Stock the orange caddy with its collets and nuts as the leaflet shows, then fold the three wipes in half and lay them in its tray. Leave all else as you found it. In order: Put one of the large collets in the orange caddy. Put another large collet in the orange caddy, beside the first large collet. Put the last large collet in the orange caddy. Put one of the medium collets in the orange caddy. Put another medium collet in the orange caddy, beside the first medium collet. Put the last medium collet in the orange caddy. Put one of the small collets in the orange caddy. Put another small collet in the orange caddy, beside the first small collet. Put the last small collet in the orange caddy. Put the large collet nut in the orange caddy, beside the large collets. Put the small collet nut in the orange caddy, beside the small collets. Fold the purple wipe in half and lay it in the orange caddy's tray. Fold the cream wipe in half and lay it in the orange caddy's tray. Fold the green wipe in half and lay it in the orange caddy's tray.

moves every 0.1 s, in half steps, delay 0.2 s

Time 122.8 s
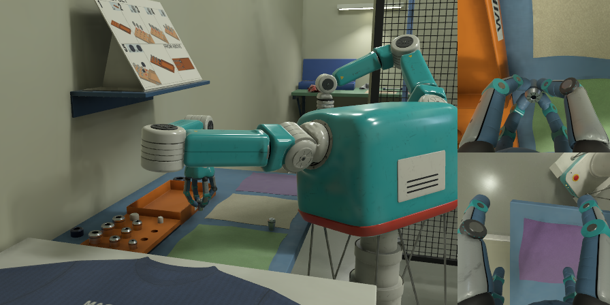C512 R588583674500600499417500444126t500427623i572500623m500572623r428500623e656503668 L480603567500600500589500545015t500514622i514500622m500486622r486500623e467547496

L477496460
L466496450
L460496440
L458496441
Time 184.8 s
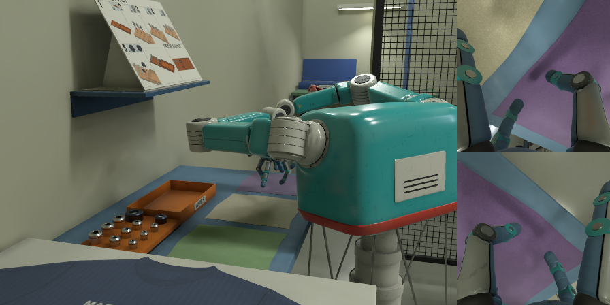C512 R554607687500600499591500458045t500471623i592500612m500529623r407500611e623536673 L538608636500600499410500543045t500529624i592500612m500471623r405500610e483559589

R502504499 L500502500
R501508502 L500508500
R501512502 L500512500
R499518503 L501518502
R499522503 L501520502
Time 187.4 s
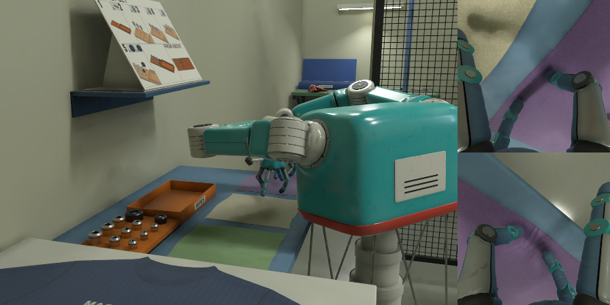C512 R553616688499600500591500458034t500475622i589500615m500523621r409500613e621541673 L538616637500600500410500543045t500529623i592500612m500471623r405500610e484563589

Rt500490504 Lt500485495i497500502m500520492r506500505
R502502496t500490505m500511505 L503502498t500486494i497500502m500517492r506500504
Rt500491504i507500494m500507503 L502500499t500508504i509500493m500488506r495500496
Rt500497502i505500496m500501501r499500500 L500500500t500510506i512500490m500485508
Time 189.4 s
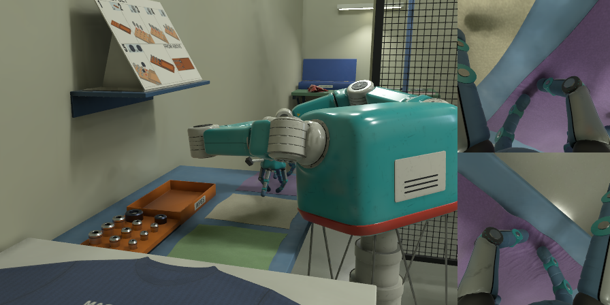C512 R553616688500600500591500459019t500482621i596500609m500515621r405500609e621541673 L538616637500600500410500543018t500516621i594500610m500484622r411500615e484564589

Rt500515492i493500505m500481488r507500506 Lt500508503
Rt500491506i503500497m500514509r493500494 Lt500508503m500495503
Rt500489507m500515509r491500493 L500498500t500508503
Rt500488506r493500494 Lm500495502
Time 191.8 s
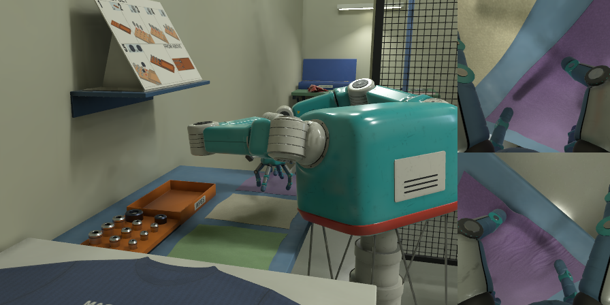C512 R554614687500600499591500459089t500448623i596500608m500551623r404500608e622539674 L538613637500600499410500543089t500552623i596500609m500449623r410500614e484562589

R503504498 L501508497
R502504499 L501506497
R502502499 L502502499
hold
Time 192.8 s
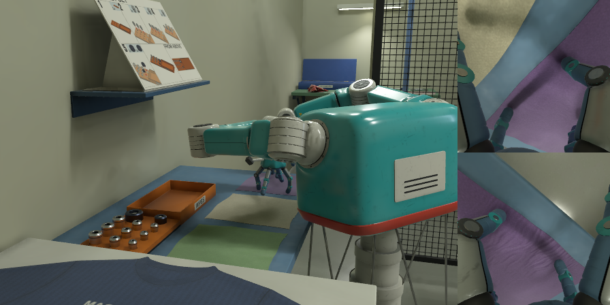C512 R555615687500600499591500459090t500448623i596500608m500551623r404500608e623540674 L538616637500600499410500543089t500552623i596500609m500449623r410500614e484563589

hold
Rt500501500m500502500 Lm500499501
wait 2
Lt500501501
Rm500499500 Lt500499501m500501501r494500495
Rt500505500i499500501m500493500r501500501 Lt500495500i499500501m500507500
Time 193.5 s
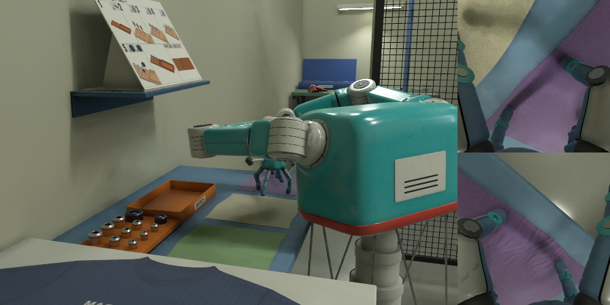C512 R555615687500600499591500459090t500448623i596500608m500551623r404500608e623540674 L538616637500600500410500543090t500551623i596500609m500449623r410500614e484564589

Rt500509500i496500503m500487500r503500503 Lt500491500i496500503m500513500r498500498
Rt500512499i495500504m500484499r506500505 L501504497t500486499i495500504m500520498r503500502
Rt500512500i495500504m500482499r506500505 Lt500485498i495500504m500523497r505500504
Rt500512499i495500504m500481498r506500504 Lt500483498i495500504m500524496r504500503
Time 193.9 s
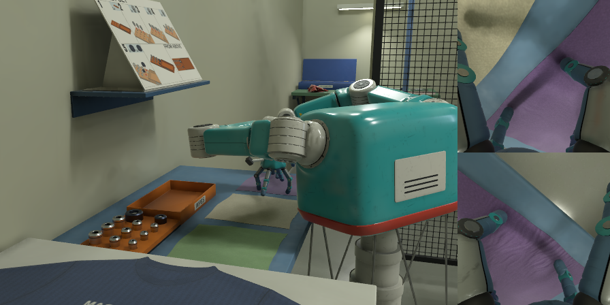C512 R555615687500600499591500459080t500453623i593500611m500547623r406500611e623540674 L538616637500600500410500543080t500547623i593500612m500454623r409500613e484564589

Rt500510499i495500503r504500503 L502502499t500486498i495500503m500515497r501500500
Rt500506499i499500501m500495499r501500500 Lt500492500i499500501m500503500r497500498
Rt500498500i504500497m500508501r495500496 Lt500504501i505500496m500488503r493500495
Rt500494501i506500496m500515502r492500494 Lt500511501i508500494m500480503
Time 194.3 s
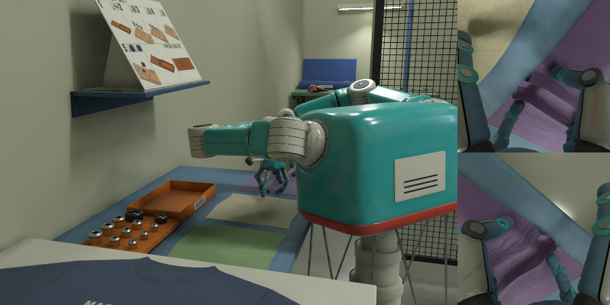C512 R555616687499600500591501459057t500460622i588500614m500531621r412500615e623540674 L538616637499600500410499543047t500535622i588500615m500475620r414500617e484564589

R503502498t500493501i506500495m500515502 Lt500512501m500482502r492500493
Rt500493501m500516502 Lt500511501i504500497m500484501
Rt500493501m500515501r499500499 L499502498t500509501m500485501r497500497
Rm500515500 Lt500508500m500487500r497500497
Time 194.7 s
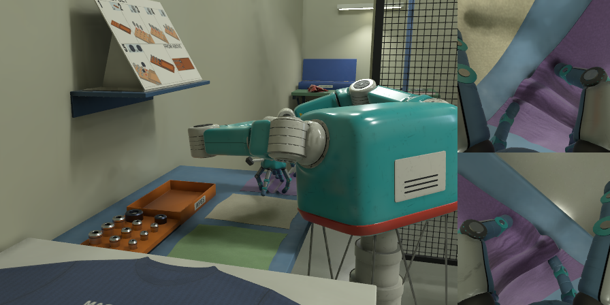C512 R555615687500600500591500459068t500457623i594500610m500538622r404500609e623540674 L538616637500600500410500543068t500543623i595500609m500461622r408500612e484564589

Rm500515500 Lm500489500r495500495
Rt500496500m500513500 Lt500506500i501500499
Rt500498500m500504501 Lt500503500m500497500r496500496
Rt500506499i499500501m500489500r501500501 L499504498t500493500i500500499m500511500r497500498
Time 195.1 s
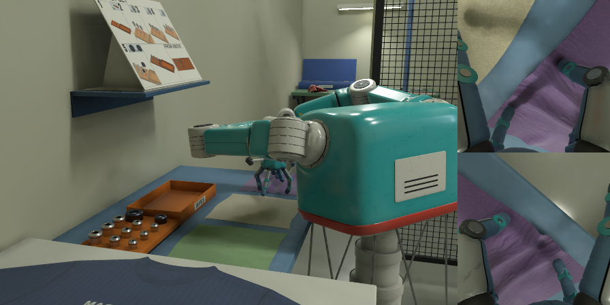C512 R555615687500600500591500459081t500454623i596500609m500549623r404500609e623540674 L538616637500600500410500543083t500548623i595500609m500451623r408500612e484564589

Rt500514498i497500502m500477497r505500504 Lt500484498i498500502m500524497r500500499
Rt500522495i495500504m500466492 Lt500475495i496500504m500536491r503500502
Rt500519495i495500504m500469492r505500504 Lt500477495i495500504m500533491r505500504
Rt500513497i495500504m500484496r505500504 Lt500484497i494500504m500517496r505500504
R503500498t500506501i495500504m500497502r505500504 L503500498t500493500i495500504m500503502r506500504
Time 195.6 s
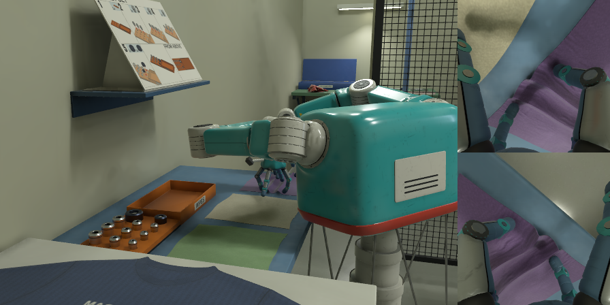C512 R555616687500600499591500459054t500465622i593500611m500532621r407500612e623540674 L538616637500600500410500543054t500536622i592500612m500469621r408500612e484564589

R502500499t500502502i494500504m500503504r506500504 Lt500498502i494500504m500496504r506500504
R502502499t500500502i494500504m500505504r506500504 L502502499i495500503m500495504r506500504
Ri495500503r504500502 Lt500501502i499500501m500496503r506500503
Rt500500502 Lt500501502r504500502
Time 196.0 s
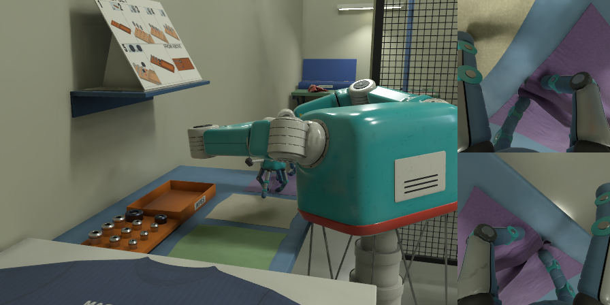C512 R555616687500600500591500459028t500476620i587500615m500518619r413500616e623540674 L538617637500600500410500543024t500522620i586500617m500484618r413500616e484564589

R502506499i501500499m500504502r499500499 Li502500498m500497502r501500500
Rt500498502i504500498m500504502r496500498 Lt500502502i504500497r498500499
R503506498t500494502i506500497m500507502r494500496 Lt500507502i502500498m500492502r496500497
Rt500486502i507500495m500514502r492500494 L502504499t500514503i510500492m500484503r493500495
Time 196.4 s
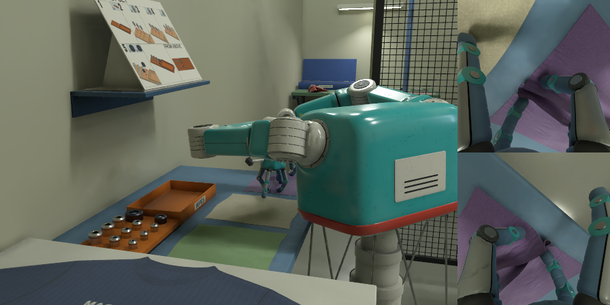C512 R555616687499600500591501459030t500478621i584500617m500521621r416500618e623540674 L538616637500600500410500543026t500521621i585500618m500481621r416500617e484564589

R503504498t500482502i509500493m500519502r491500493 Lt500519502i509500493m500479502r492500494
Rt500481502m500520502r492500494 Lt500520502m500479502
Rt500483501m500519501 L497504499t500520502m500479502r496500497
Rt500485501m500517501 Lt500517501m500481501r497500498
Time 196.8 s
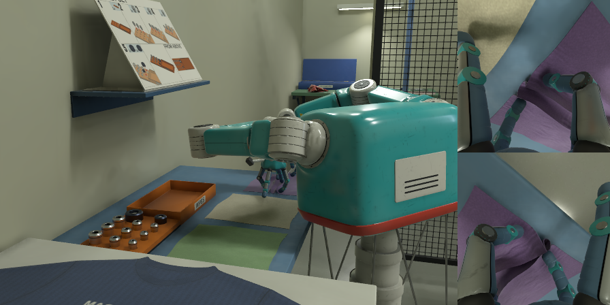C512 R555616687499600500591500459042t500472622i591500613m500527621r408500612e623540674 L538616637500600500410500543039t500527621i589500615m500474621r410500613e484564589

Rt500487501m500516501 L499504498t500515501m500483501r497500498
R502504499m500514501 Lt500513501i503500497m500485501
Rm500513501 L500502500m500487501
Rt500499500m500504501 Lt500501501i505500496m500496501
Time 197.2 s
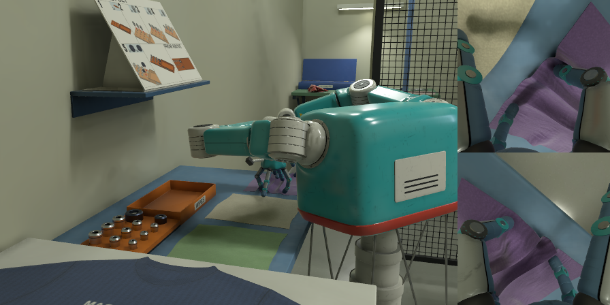C512 R555616687500600500591500459067t500459622i596500609m500539622r404500608e623540674 L538616637500600500410500543069t500542622i591500613m500460622r404500609e484564589

Rt500507500i499500501m500490500r501500501 L499504498t500494500m500508500
R502504499t500517497i497500503m500476495r503500503 Lt500483498i502500498m500523496r503500502
Rt500526493i494500505m500465488r506500505 Lt500475494i498500502m500535490r505500504
Rt500525493i494500505m500468488r507500505 Lt500474493i495500504m500534488r505500504
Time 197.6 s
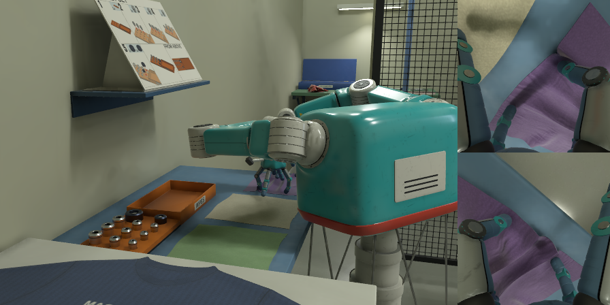C512 R555615687500600500591500459073t500456623i596500609m500542622r404500609e623540674 L538616637500600500410500543077t500546623i593500611m500456623r404500609e484564589

Rt500514497i494500504m500485496r506500504 L503502498t500480495i495500504m500520493r505500504
R501498497t500503501i495500504m500500504r505500504 Lt500492500i495500504m500504501r505500504
R499500498t500498504i494500504m500506507r506500504 L500500500t500500503i496500503m500496506r506500504
R500502500i494500504m500506506 L500502500t500502503i497500502m500494506r506500504
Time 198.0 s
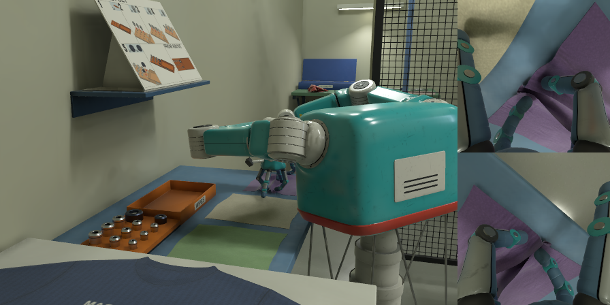C512 R555616687500600499591500459012t500483617i589500615m500509613r412500615e623541674 L538617637500600499410500543013t500518617i589500615m500491613r410500613e484564589

R502504499t500500503i497500502m500502504 L502504499t500502503r506500504
R502506499t500505500m500494499 Lt500500503i501500499m500498503r505500503
Rt500511496m500485492r503500502 Lt500495500m500505499r502500501
Rt500514493m500482490r503500502 Lt500491497m500511496
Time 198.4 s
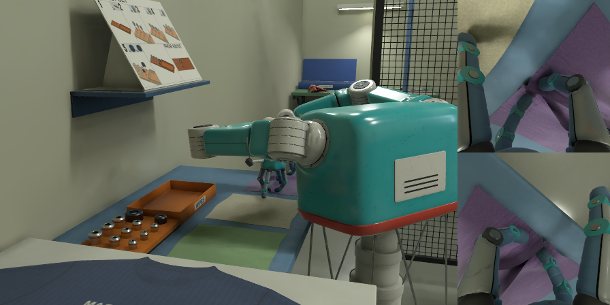C512 R555616687500600500591500459016t500483620i584500618m500512619r415500617e623541674 L538617637500600500410500543016t500518619i585500617m500488618r415500617e484564589

R503504498t500504498i503500498m500495497r499500500 L503506498t500498499i503500498m500502499r496500497
Rt500486504i507500495m500516505r492500494 L503502498t500513503i507500495m500484504r490500493
Rt500475505i507500495m500530507r491500493 Lt500523505i508500494m500471506r488500491
Rt500473506i507500495m500531507 Lt500524505i506500495m500471505r490500492
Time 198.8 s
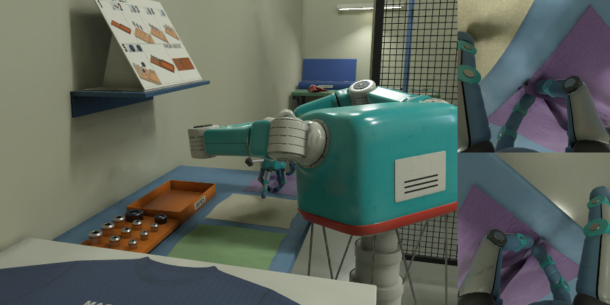C512 R555617687500600499591500459001t500490617i584500618m500505616r417500618e623541674 L538617637499600500410499543005t500512618i587500616m500494617r417500618e484564589

Rt500475504i506500495m500530505r495500496 Lt500523504i504500496m500474504
Rt500473503i505500495m500508503r492500493 Lt500519503m500478502r497500498
Rt500480503i502500498m500488497r494500495 Lt500518502i503500497m500481501
Rt500496502i499500501m500475490r498500499 Lt500516502i502500498m500484501
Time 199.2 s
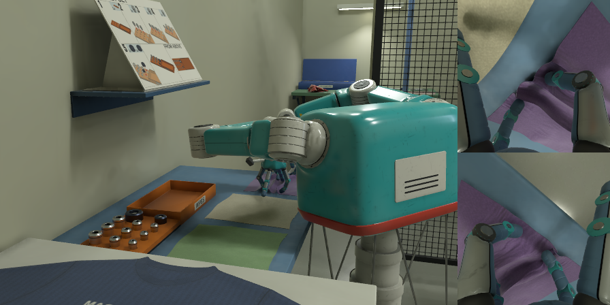C512 R555616687499600500591500459043t500469621i593500612m500525620r411500614e623540674 L538616637500600500410500543048t500530621i594500611m500469622r405500609e484564589

R500506500t500507499i496500503m500469485r502500502 L497506499t500514501i502500498
Ri495500504m500478492r505500504 L496504500t500499500i503500498m500505500
R500504500t500498502i504500496m500532510r496500496 Lt500487497i501500499m500521496r503500502
R500498500500500500500t500496502m500536513r494500494 L500498500t500477494i498500501m500533490r505500504
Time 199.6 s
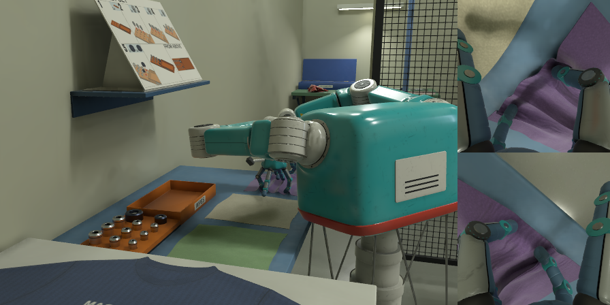C512 R555616687499600500591501459025t500466622i591500613m500505613r408500613e623540674 L539616637500600500410500543067t500538622i593500612m500458622r404500608e484564589

R502498499t500495502i504500497m500533509r493500494 Lt500477493i495500504m500533488r505500504
Ri504500497m500517502r493500494 Lt500482494i495500504m500524490r505500504
Rm500514502 Lt500488496i495500504m500514495r505500504
Ri503500497m500512501r497500497 Lt500491498i494500504m500508499r506500504
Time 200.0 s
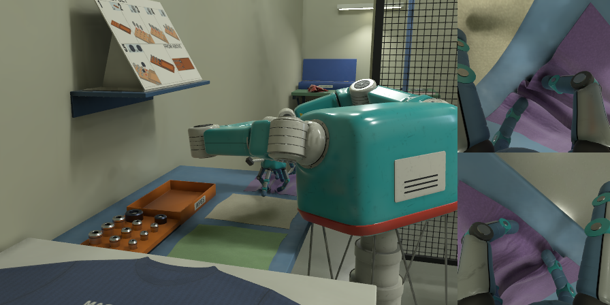C512 R555615687498600500591502459046t500466623i591500613m500525622r408500612e624540674 L538616637500600499410500543020t500519617i591500613m500485615r408500612e484564590

Rt500497500i503500497m500511501 Lt500493499i494500504m500506500r506500504
Rm500511501 Lt500494501m500505501r506500504
Ri502500498 Lt500497502i496500503m500502503r506500503
Lt500498503m500499504r506500503
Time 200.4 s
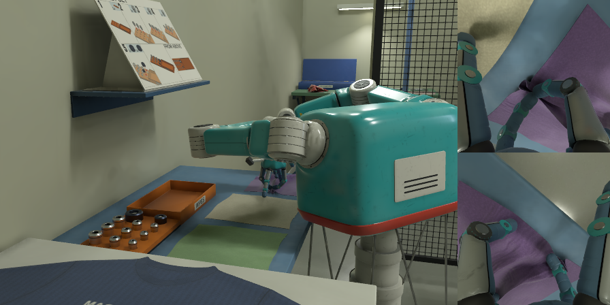C512 R555615687499600500591501459057t500464623i593500611m500534622r404500608e623540674 L538616637500600499410500543000t500508615i585500617m500497612r414500616e484564590

Rt500501500m500508502 Li499500501m500498504
Rt500494500i502500498m500514501r500500501 Lt500499502i503500498m500497504r503500502
Rm500516501 L501502497t500500502i505500496m500497504r499500500
Rt500495500i502500498m500516501 Li507500495r495500497
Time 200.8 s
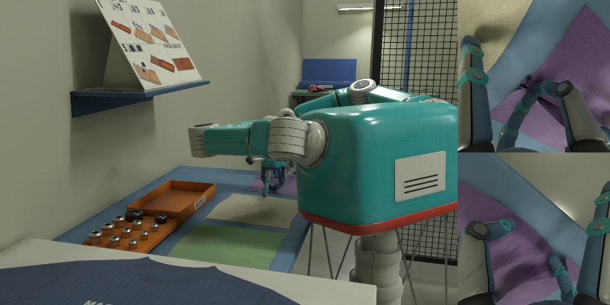C512 R555615687499600500591501459061t500463623i593500612m500537622r403500608e623540674 L538616637500600500410500543000t500506619i582500620m500496617r421500620e484563590

Rt500499500i504500496m500514500 Lt500501501i507500495m500498502r493500496
Rt500501500m500504501 Lt500501501i508500494m500497502r492500495
Rt500506499i504500497m500491499r500500499 Li507500495r493500495
R503504498t500513498i501500499m500480497r502500502 Lt500501501i506500495m500496503r494500496
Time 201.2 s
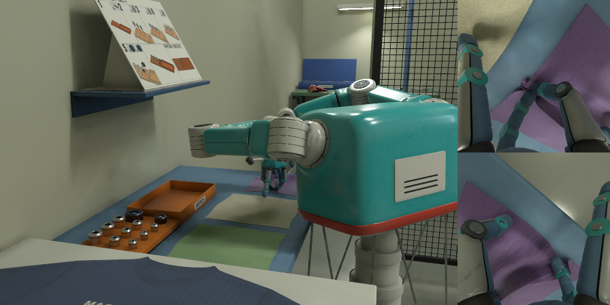C512 R555615687499600500591501459073t500457623i592500612m500544623r405500609e623540674 L538616637500600500410500543000t500507622i586500617m500494620r418500619e484563590

Rt500518496i498500502m500471493r504500504 Li505500496r495500496
Ri495500504m500474494r505500504 Li504500496r496500497
Ri495500504m500485497r506500504 Lr497500497
R502500499t500504500i495500504m500497501r505500504 Li503500497r497500498
